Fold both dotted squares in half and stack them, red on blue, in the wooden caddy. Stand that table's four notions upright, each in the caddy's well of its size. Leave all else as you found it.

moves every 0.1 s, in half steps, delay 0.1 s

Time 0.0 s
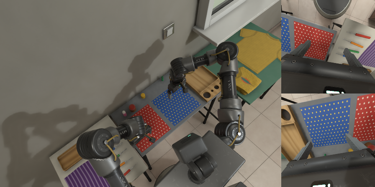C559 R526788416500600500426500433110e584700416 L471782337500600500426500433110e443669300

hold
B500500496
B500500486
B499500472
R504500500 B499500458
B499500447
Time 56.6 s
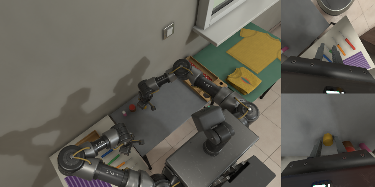C559 R469822411485598512438500421035e533730418 L452791327500600500472500404025e411694291

hold
R500484500
R500460500
R504432502
R513418502
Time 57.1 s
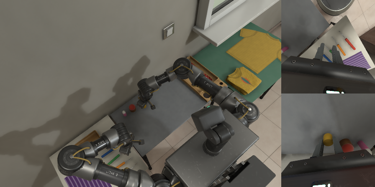C559 R469817411485598512438500421030e534728418 L452791327500600500472500404025e411694291

R536424509e537442523
R571450520e563458543
R597478529e587478559
R611494534e595492561
R615500534e598490554
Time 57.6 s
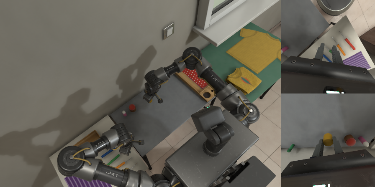C559 R484803415485598512438500421030e546717426 L452791327500600500472500404025e411694291

R614500531
R613500530
R614500531
R614502531
R614502531
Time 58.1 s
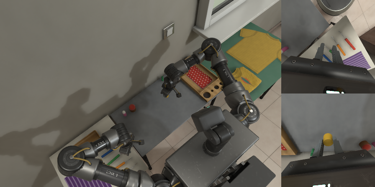C559 R513803423485598512438500421030e572716438 L452791327500600500472500404025e411694291

R613500530e621498518
R610498531e622496510
R613500530
R613502530
R612500532
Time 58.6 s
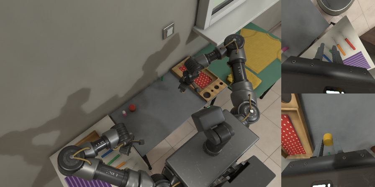C559 R541803430485598512438500421030e602717442 L452791327500600500472500404025e411694291

R612500532
R613500530
R613500530
R613500530e620516449
R612500532
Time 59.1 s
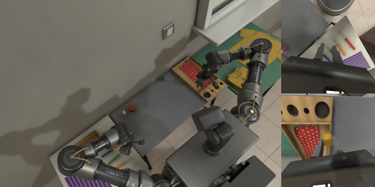C559 R569803438485598512438500421030e635722435 L452791327500600500472500404025e411694291

R608502530
R606506529
R587518524500502500500
R555534515
R523536507
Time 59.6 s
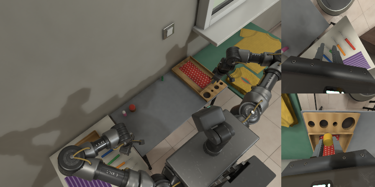C559 R594806445484598511438499422030e660728420 L452791327500600500472500404025e411694291

R505522503
hold
hold
hold
hold
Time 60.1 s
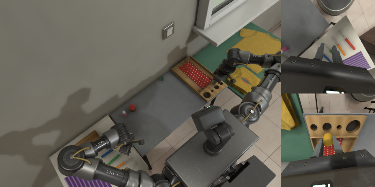C559 R596810445485598512438500422030e662730418 L452791327500600500472500404025e411694291

hold
hold
hold
R498498499
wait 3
R507506490
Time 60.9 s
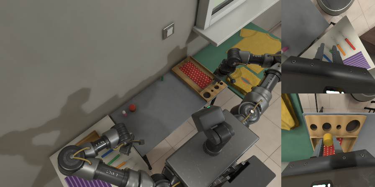C559 R596810445485598512438500422030e662730419 L452791327500600500472500404025e411694291

R516514481
R521522477
R520522479
R513522487
R505522494
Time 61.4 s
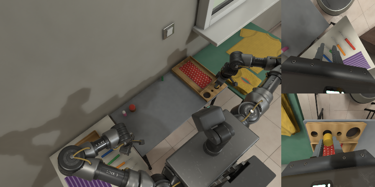C559 R599814441485598512438500422030e665732416 L452791327500600500472500404025e411694291

R500520500
R500520500
R500518500
R500516500
R500510500
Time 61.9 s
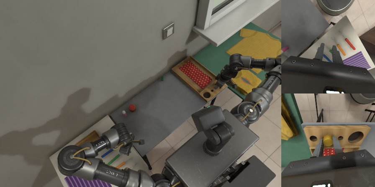C559 R600819441485598512438500422030e665733415 L452791327500600500472500404025e411694291

hold
hold
R500500500500500500510
hold
hold
hold
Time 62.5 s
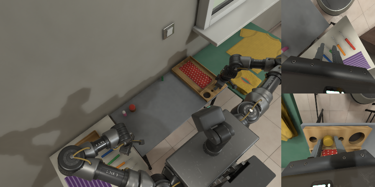C559 R600820441485598512438500422040e665733416 L452791327500600500472500404025e411694291

R500494500
R500472500
R498446499
R495422497
R482416495500498500503
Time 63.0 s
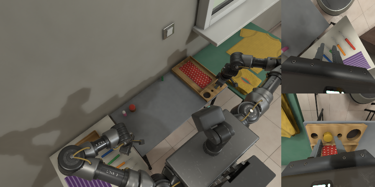C559 R600813441485598512438500422040e666732415 L452791327500600500472500404025e411694291

R449434490500496500500
R414462484500494500505e433460558
R391484476500494500500
R385492475500494500503
R382500472500492500500
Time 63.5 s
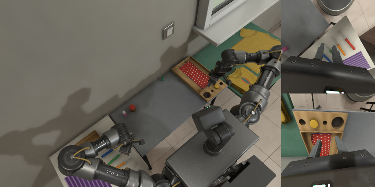C559 R582801437484598512441500420048e655725424 L452791327500600500472500404025e411694291

R383500474501492503500
R381500474501492503500
R383500474499492502505
R384498473499492502500e370478531
R384498473501492503500e373480521
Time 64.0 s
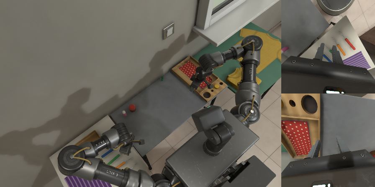C559 R553801431483598511446500416053e623719439 L452791327500600500472500404025e411694291

R386498474e375484513
R383500474501492503504e375492504
R385500475501492503500
R385500475501492503503
R385498475501494503500
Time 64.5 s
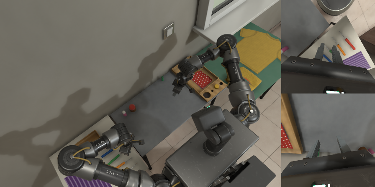C559 R523801424481598510451500413060e592715442 L452791327500600500472500404025e411694291

R383498474502492501500
R386500474502492501500e392498470
R384498473501492503505e395496463
R385498475501494503500
R385498475501492503500
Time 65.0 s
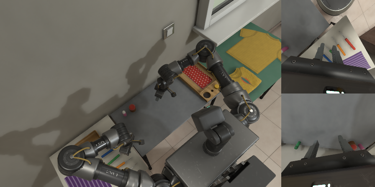C559 R494801418480597510457500410065e564715435 L452791327500600500472500404025e411694291

R383498474501492503500
R385500475501494503505
R385500475501494503500e405502432
R385502475501492503500
R388508477501492503500
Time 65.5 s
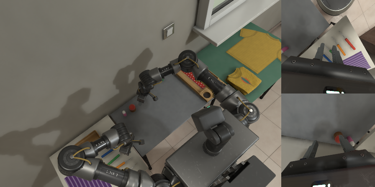C559 R465801412478597508463500407070e539717422 L452791327500600500472500404025e411694291

R401522479501494503500
R435538487
R470546494502498501503
R493534501
hold
